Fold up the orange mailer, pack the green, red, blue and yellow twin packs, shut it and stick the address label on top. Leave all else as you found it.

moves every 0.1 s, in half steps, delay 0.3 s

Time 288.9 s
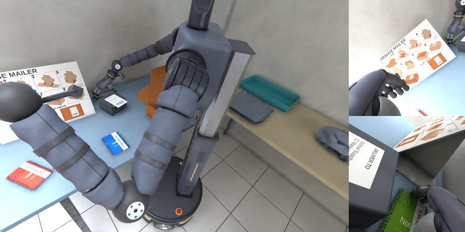C541 R406673477500600500425499434096t516476617i521615620m504615621r487614618l472606601e489596527 L415598337488598513565517426066t515493625i521413626m504413625r487412622l473410609e487608291

hold
R500476500t497511504
R500444500
R500410500t500514504i500486505m500493503l500497502
R500386500497500503500t501512503i500490503m500492504l501494503
R509380506491498510500t501496500i500498501m500502501r500498501l500498501e528442538
R514406510487496513500t501494500i500498499m500499501r500497502l500499500
R510454509492496508500t501495500m500493501r500497502l500502499
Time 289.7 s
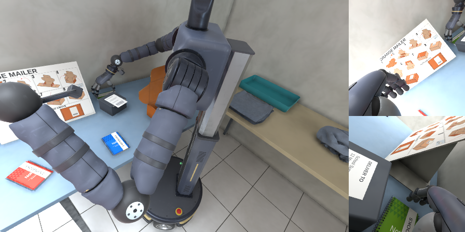C541 R406662477499600500425499434096t514488621i521600625m504608622r487610619l472605602e490592530 L414598337489599513566517426066t515493625i521413626m504413625r487412622l473410609e487608291

Rt500501501i500498499m500497501r500496501
Rt500503502i500495500m500496501r500496501
R498500500t500504501i500494500m500495500r500494500
Rt500506501i500494500m500495500r500494500l500499501
Rt500507501i500495500m500495500r500495500
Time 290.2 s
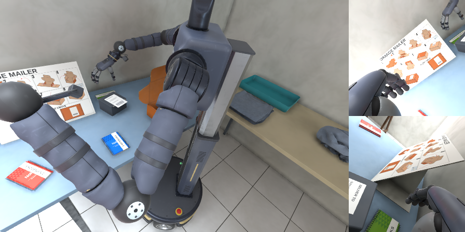C541 R407643479492599493427490433096t515487623i521595625m504601625r488607621l472603603e496582536 L415598337488598513565517426066t515493625i521413626m504413625r487412622l473410609e487608291

R502500500i500494500m500495500r500494500
Ri500495500m500495500r500494500l500496502
Rt500502499i500495500m500495500r500495500l500496502
Rt500504500i500495500m500495500r500494500l500496502
Rt500505500i500495500m500495500r500494500l500495502
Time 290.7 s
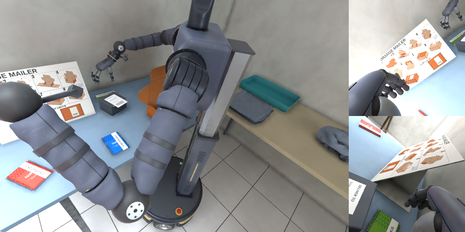C541 R407643479492599493427490433079t515496625i521586625m504595625r488598621l472601604e496582536 L415598337488598513565517426066t515493625i521413626m504413625r487412622l473410609e487608291

Rt500505500i500495500m500495500r500495500l500495502
Rt500505500i500495500m500495500r500495500l500497501
Rt500505500i500495500m500495500r500495500l500493501
Rt500505500i500495500m500495500r500495500l500492501
Rt500505500i500495500m500495500r500495500l500493501
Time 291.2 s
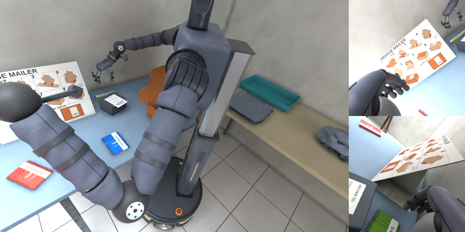C541 R407643479492599493427490433065t515502624i521578625m504587625r488588621l473593608e496582536 L414598337488598513566517426066t515493625i521413626m504413625r487412622l473410609e487608291

Rt500505500i500495500m500495500r500495500l500494500
Rt500505500i500495500m500495500r500495500l500495500
Rt500505500i500495500m500495500r500495500l500496500
Rt500505500i500495500m500495500r500495500l499495500
Rt500505500i500495500m500495500r500495500
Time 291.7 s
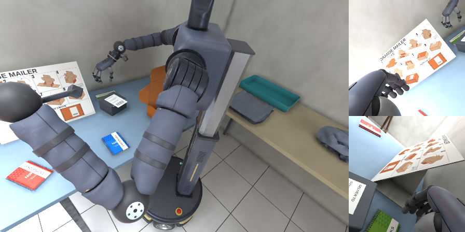C541 R407643479492599493427490433050t515509624i521570625m504579625r488580621l473582609e496582536 L414598337488598513566517426066t515493625i521413626m504413625r487412622l473410609e487608291

Rt500505500i500495500m500495500r500495500l500495500
Rt500505500i500495500m500495500r500495500l500495500
Rt500505500i500495500m500495500r500495500l500495500
Rt500505500i500495500m500495500r500495500l500495500
Rt499505500i500495500m500495500r500495500l500495500
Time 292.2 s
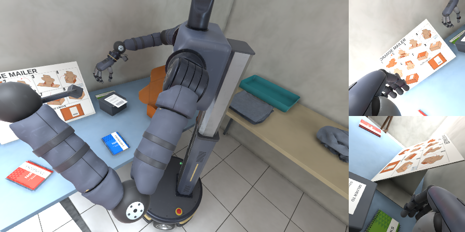C541 R407643479492599493427490433034t515517624i521562625m504571625r488573621l472575609e496582536 L414598337488598513566517426066t515493625i521413626m504413625r487412622l473410609e487608291

Rt499505500i500494500m500495500r500495500l500495500
Rt500506500i500495500m500495500r500495500l500495500
Rt500506500m500495500r500495500l500495500
Rt500506500m500495500r500495500l500495500
Rt500506500m500495500r500495500l500495500
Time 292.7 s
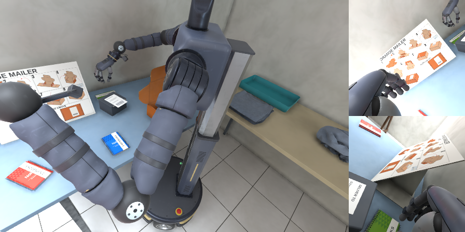C541 R407643479492599493427490433019t515524625i521554626m504563625r488565621l472567609e496582536 L414598337488598513566517426066t515493625i521413626m504413625r487412622l473410609e487608291

Rt500506500m500495500r500495500l500495500
Rt500506500m500495500r500495500l500495500
Rt500499500i500507500m500505500r500504500l500504500
R500506500t500489500i500518500m500515500r500512500l500510500
R500514500502500499500t500481500i500527501m500519500r500522500l500516501
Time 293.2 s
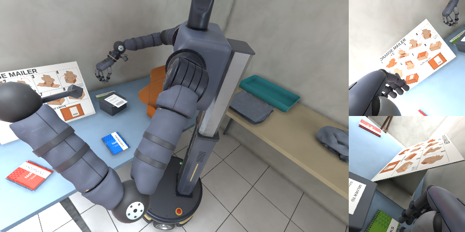C541 R407643479492599493427490433004t515534625i521551626m504555626r488557622l472559609e496582536 L414598337488598513566517426066t515493625i521413626m504413625r487412622l473410609e487608291

R502520500t500476500i500524500m500526500r500526500l499522501
R502524500503502497500t500474499i500526499m500527499r500521501l497527498
R501526502503502497500t500473499i500526499m500522501r500521500l500522495
R500526502503502497500t500475497i500527496m500526498r500523498l500522490
R500528502503502497500t500478493i500523491m500525493r500529491l501520488
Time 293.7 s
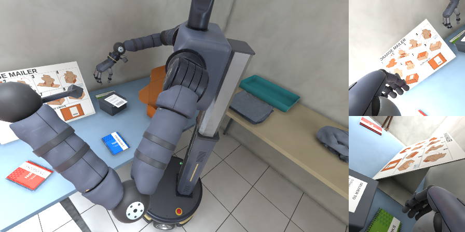C541 R407646479493600494427491433042t515518625i521576626m504575626r488577622l472575611e496583536 L414598337488598513566517426066t515493625i521413626m504413625r487412622l473410609e487608291

R502528500503500497500t501478489i500523486m500527486r500525488l499526481
R501526502503500497500t500480487i500516489m500516489r500521487
R501524502503502497500t498488491i500512491m500511491
R502522500503502497500t500495495l499504495
R500518500t500498497l499503496
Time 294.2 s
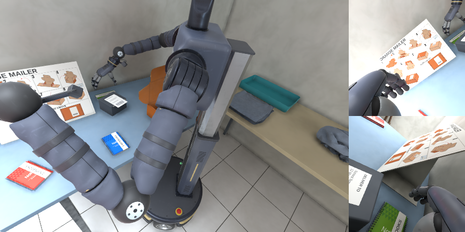C541 R408653479496600497426495433096t516479619i521616618m504617619r488617615l472611597e494586534 L414598337488598513566517426066t515493625i521413626m504413625r487412622l473410609e487608291

R500514500502500499500
R500510502m500501500l499503496
hold
hold
hold
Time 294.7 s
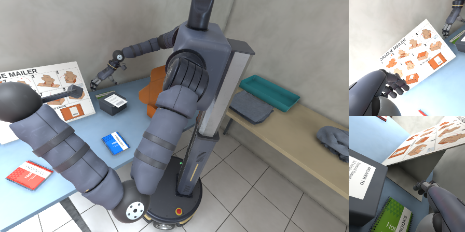C541 R408659480499600499425499434096t515465608i521628609m504628610r488628607l471621589e493588533 L414598337488598513566517426066t515493625i521413626m504413625r487412622l473410609e487608291

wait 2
R500516500
R502532500
R502538499
R502538499
R500542500
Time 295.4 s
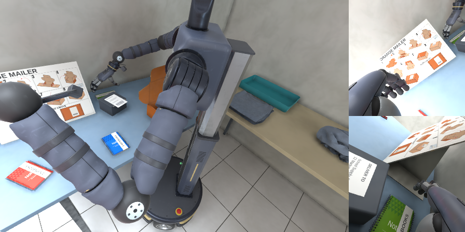C541 R408662480499600500425499434096t515465608i521628609m504629610r488628607l471621588e493589532 L414598337488598513566517426066t515493625i521413626m504413625r487412622l473410609e487608291

R500542500500500500500
R500534500
R500522500
R500512500
hold
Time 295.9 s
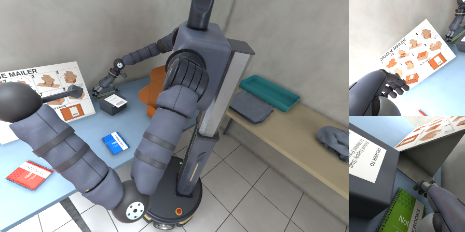C541 R408673480499600500425499434096t515465608i521628609m504629610r488628607l471621588e492594529 L414598337488598513566517426066t515493625i521413626m504413625r487412622l473410609e487608291

hold
Rt500503503i500495504m500495504r500496504l501495505
Rt500505505i500494505r500495504
Ri500494504m500494504r500494504l501494505
Rt500504503i500495504m500495504r500494504l500495504
Ri500495504m500495504r500495504l500495504
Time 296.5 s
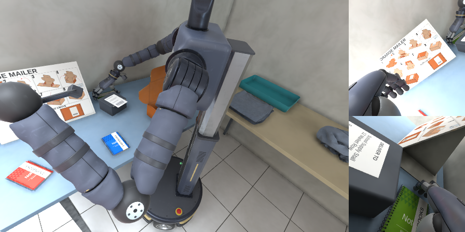C541 R408675480499600500425499434096t515466608i521627610m504628611r488628607l471620590e491596528 L414598337488598513566517426066t515493625i521413626m504413625r487412622l473410609e487608291

Rt500503501m500495503r500496503l499491506
Rt500503502i500500499m500495504r500496503l499492505
Rt500504503i500502498m500495503r500495503
Rt500499499m500495503r500495503l500495502
Rt500503501i500499501m500498500r500499500l500507496
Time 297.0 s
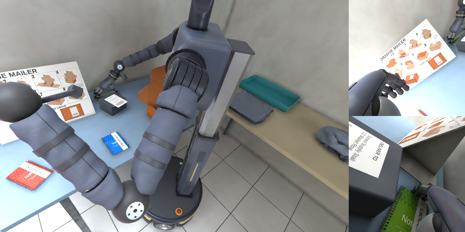C541 R408675480499600500425499434096t515472614i521619616m504619618r488619614l473606601e491596528 L414598337488598513566517426066t515493625i521413626m504413625r487412622l473410609e487608291

Rt499510504i500494503m500495501r500498501l499513492
Rt499518507i500490504m500493501r500497501
Rt499518506i500490504m500491502
Rt499519506i500489505m500489503r501495502l500502499
hold
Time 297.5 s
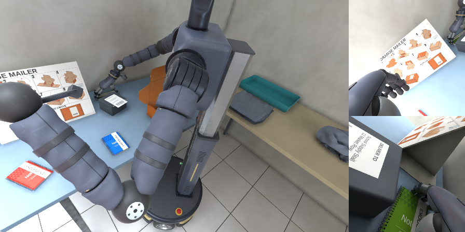C541 R408674480499600499425499434096t516476616i521619616m504618619r487618615l473604602e492596528 L414598337488598513566517426066t515493625i521413626m504413625r487412622l473410609e487608291

Rt498518505r501495502
hold
hold
R500494500
R500486500
R500472500
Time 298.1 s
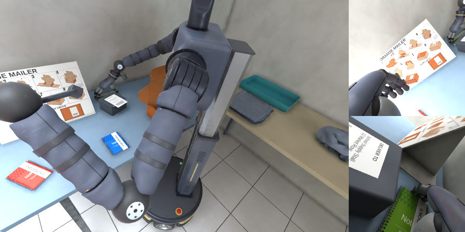C541 R408674480499600499425499434096t516478617i521618617m504617619r488617616l472609599e492596528 L415598337488598513565517426066t515493625i521413626m504413625r487412622l473410609e487608291

R500460500t498517505r500494502
R498448500
R500438500
R500418500e505460522
R501400502498500501500t497516505m501489503r501495502e509452525
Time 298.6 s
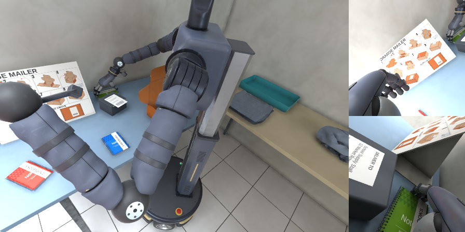C541 R408668480499600500425499434096t516478617i521617617m504617619r488617616l472609599e492593530 L414598337488599513566517426066t515493625i521413626m504413625r487412622l473410609e487608291

R509392506489496510500
R518394512481494518500
R528396521478496522500
R533398524480498522500
R538400523481498520500
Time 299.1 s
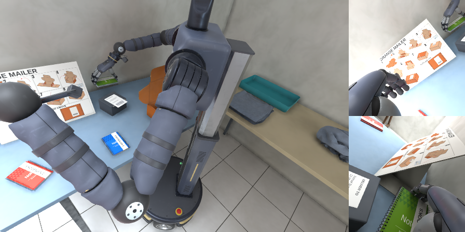C541 R409643481494600495426492433096t515478617i521617617m504617620r488617616l472609599e496583536 L414598336489599513566517426066t515493625i521413626m504413625r487412622l473410609e487608291

R539404519481500518500
R532416512484502517500
R525430506487504513500
R518448504492504508500
R512466503495502505500
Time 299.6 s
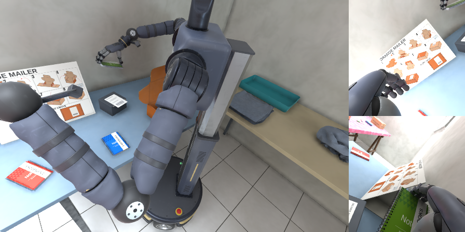C541 R418616486475594477431466436096t515478617i521617617m504617620r488617616l472609599e515564544 L414598337488598513565517426066t515493625i521413626m504413625r487412622l473410609e487608291

R506484501t498515505i499491504r500494502
R502496500498500500500
hold
hold
hold
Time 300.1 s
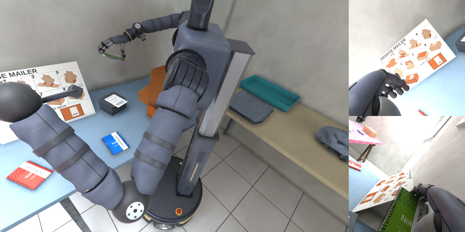C541 R421605487468591472432458439096t515478617i521617617m504616620r488616616l472609599e523553544 L414598337488598513566517426066t515493625i521413626m504413625r487412622l473410609e487608291

B500500499
B500500489
B500500472
R501498502i499492503 L500500502 B500500454
R503500505 L501498506 B500500444
R503500505 B500500440
B500500445
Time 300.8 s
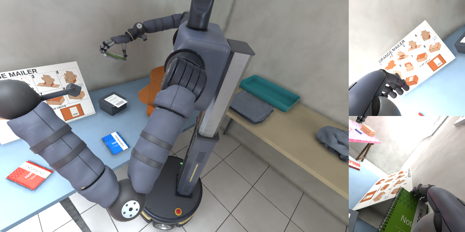C541 R424606490468591473430458442096t515477617i521617618m504616620r488616616l472609599e528553545 L412598341489598513563517424066t515493625i521413626m504413625r487412622l473410609e483608293

B500500457
B500500476
R499498496 L499502496 B498500491
R497498495t499515505i500493503r501494503 L499502494 B490500493
B478500483
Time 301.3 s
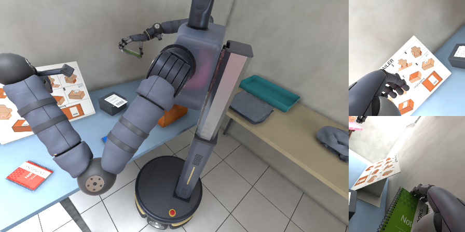C541 R444606511463591480420458457096t515477617i521617617m504616620r487616616l472609599e556553543 L402598368492599515546517413066t515493625i521413626m504413625r487412622l473410609e462608306

R508498500 L508496500 B466501471
Rr500492503 B456502461
R512496501 B447502455
Rt497514504 B441503451
L499500498 B437503447
